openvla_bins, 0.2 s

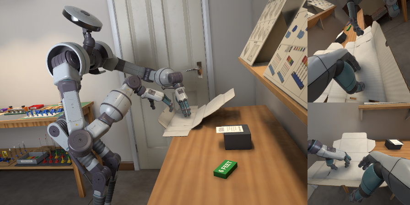R 51 30 1550, 32 68 66, 89 2 -46, 99, tips 21 -2 154, 30 118 155, 6 118 155. L 207 69 1657, 29 93 24, -15 -21 97, 47, tips 21 -24 153, 29 -89 153, 6 -93 154. Base. Camera 495, -13 -96 -23

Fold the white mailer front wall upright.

129 132 126 108 113 115 214 128 128 128 128 128 128 128 128 128 128 128 128 128 128 128 104 128 128 128 128 128 128 128 128 128 128 128 128
